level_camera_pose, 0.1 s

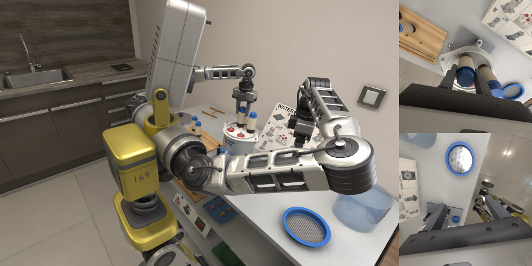R 329 414 582, 0 100 0, -44 0 -90, 88. L 228 486 992, 0 100 0, 81 0 -59, 39. Base. Camera 767, 1 53 85, 100 -3 0
R582604396500600500456500410088 L557621498500600500581500441039 B500500500

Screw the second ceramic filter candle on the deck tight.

R582604395 L557621498500600500542500409000
